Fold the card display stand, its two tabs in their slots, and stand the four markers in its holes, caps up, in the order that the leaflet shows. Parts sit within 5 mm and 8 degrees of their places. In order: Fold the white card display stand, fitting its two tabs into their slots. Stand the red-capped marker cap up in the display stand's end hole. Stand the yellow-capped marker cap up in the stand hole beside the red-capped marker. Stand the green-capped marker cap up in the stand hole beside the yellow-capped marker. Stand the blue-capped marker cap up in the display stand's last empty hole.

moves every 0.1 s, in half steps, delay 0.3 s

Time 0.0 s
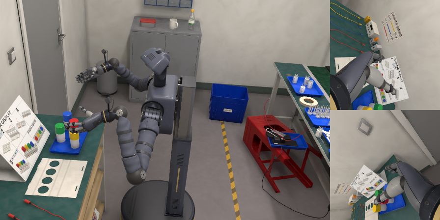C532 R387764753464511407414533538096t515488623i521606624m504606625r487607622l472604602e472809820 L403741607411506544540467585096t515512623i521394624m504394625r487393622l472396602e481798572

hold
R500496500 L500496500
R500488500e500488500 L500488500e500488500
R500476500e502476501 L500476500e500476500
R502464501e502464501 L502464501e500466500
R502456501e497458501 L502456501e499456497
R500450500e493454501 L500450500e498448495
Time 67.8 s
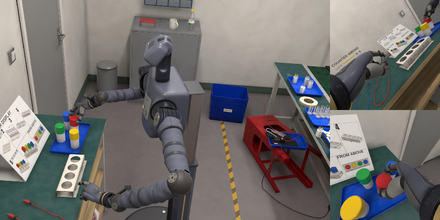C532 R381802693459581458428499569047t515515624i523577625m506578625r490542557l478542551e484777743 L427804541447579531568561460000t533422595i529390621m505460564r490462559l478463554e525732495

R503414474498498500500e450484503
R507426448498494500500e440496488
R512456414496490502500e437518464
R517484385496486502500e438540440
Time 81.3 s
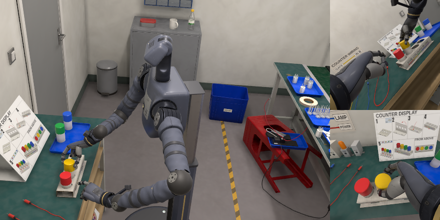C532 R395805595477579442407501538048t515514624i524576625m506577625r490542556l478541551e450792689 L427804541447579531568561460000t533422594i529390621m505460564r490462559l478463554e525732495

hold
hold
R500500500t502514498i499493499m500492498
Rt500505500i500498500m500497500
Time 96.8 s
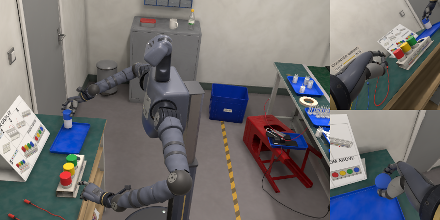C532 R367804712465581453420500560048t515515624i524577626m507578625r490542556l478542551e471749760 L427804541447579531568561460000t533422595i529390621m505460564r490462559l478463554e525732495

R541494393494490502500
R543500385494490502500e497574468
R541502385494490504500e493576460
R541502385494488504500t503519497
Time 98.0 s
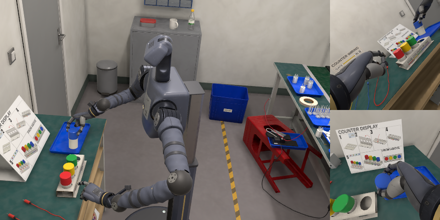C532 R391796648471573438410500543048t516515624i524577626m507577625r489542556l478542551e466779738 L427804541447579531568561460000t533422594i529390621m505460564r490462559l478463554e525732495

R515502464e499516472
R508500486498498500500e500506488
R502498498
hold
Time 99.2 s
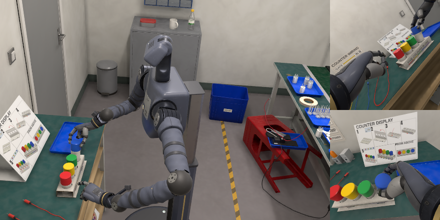C532 R397800630474571435407500538048t516515624i524577626m507577625r489542556l478542551e466789723 L427804541447579532568561460000t533422594i529390621m505460564r490462559l478463554e525732495

R492532484516500494500
R498520494510500496500t500518497m499491498
hold
R502500502
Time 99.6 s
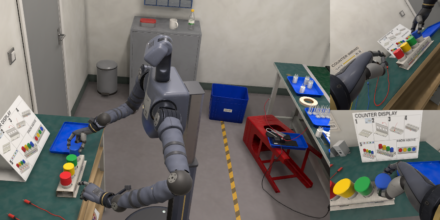C532 R395808627477579443407500538048t516515624i524577626m507577625r489542556l478542551e464791717 L427804541447579532568561460000t533422594i529390621m505460564r490462559l478463554e525732495

hold
hold
hold
Rt501509499i499495499m500495499
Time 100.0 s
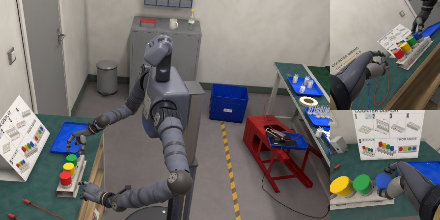C532 R395809627478581446407500538048t516515624i524577626m506577625r489542556l478542551e463792715 L427804541447579531568561460000t533422594i529390621m505460564r490462559l478463554e525732495

Rt501500500i500499500m500499500
Rt500499500i500502500m500502500
Rt500498500i500503500m500503500
Rt500497500i500504500m500504500
Rt500494500i500507500m500506500r500499502l500499501
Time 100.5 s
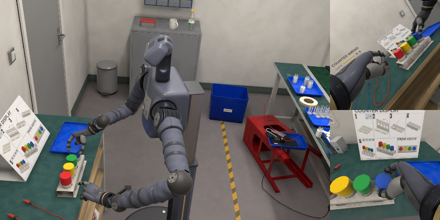C532 R395809627478581446407500538051t516512624i524578626m506578625r489542556l478542551e463792715 L427804541447579531568561460000t533422594i529390621m505460564r490462559l478463554e525732495

Rt499496500r501497503l500500503
Rt499499500r500499506l500499504
Rr500499504
Rr500500503l501498504
R500490500r500500502e492496502
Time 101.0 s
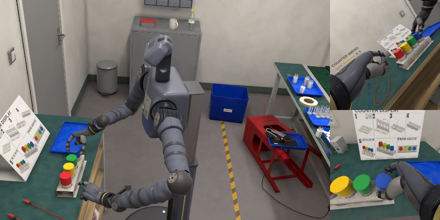C532 R395809627478581446407500538062t516508624i524585626m506584625r490541558l478541552e463792715 L427804541447579532568561460000t533422594i529390621m505460564r490462559l478463554e525732495

R500470500r500500502l501499503e484494500
R498448508t500491500i499508500m500509500r500500502e480490503
R499430520t500483500i499517500m500517500r500500502e476486509
R495430542t500481499i500518499m500519500r500500502l500500501e481480529
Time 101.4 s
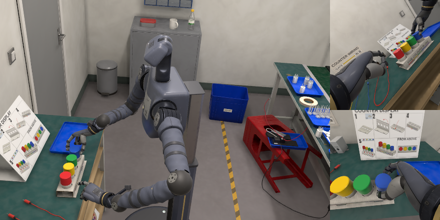C532 R395809627478581446407500538062t515508624i524586626m506585625r490540563l478539557e462791715 L427804541447579532568561460000t533422594i529390621m505460564r490462559l478463554e525732495

R494442568e492470556
R492452584t500496499e502460578
R494458588e510452584
R494464578e514452576
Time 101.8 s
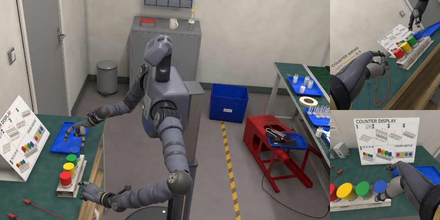C532 R395796631478581446407500538095t515492624i524602625m506601626r490540565l479539559e458788718 L427804541447579532568561460000t533422594i529390621m505460564r490462559l478463554e525732495

R496472560e514458560
R497482536
R498492514
hold
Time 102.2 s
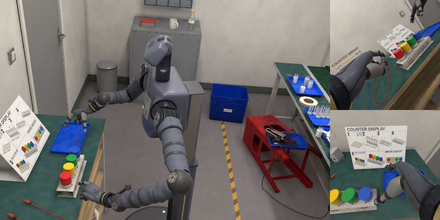C532 R393786649478581445407500538096t515488623i524606624m506606625r490540566l479539560e459779734 L427804541447579531568561460000t533422594i529390621m505460564r490462559l478463554e525732495

hold
hold
hold
hold
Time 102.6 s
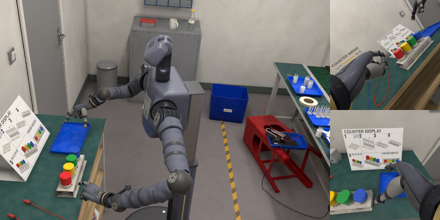C532 R393784654478581446407500537096t515488623i524606624m506606625r490540566l479539560e461775739 L427804541447579532568561460000t533422595i529390621m505460564r490462559l478463554e525732495

hold
hold
hold
hold
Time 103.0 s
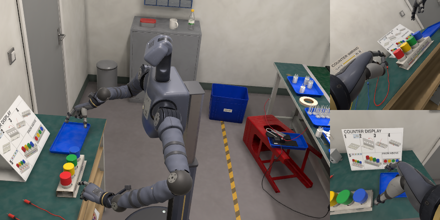C532 R393784654478581446407500538096t515488623i524606624m506606625r490540566l479539560e461775739 L427804541447579531568561460000t533422594i529390621m505460564r490462559l478463554e525732495

hold
hold
hold
hold
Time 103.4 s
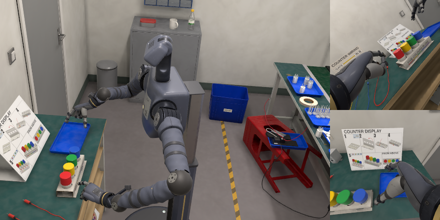C532 R393784654478581446407500538096t515488623i524606624m506606625r490540566l479539560e461775739 L427804541447579532568561460000t533422594i529390621m505460564r490462559l478463554e525732495

done
